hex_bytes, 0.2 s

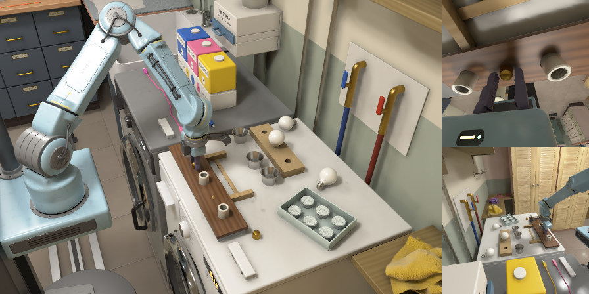R -75 830 983, -1 100 -1, 39 -1 -92, 29. Base. Camera 883, 0 61 79, 100 0 0

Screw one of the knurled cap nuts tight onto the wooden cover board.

8477F87F88007FD2B09A2800800800
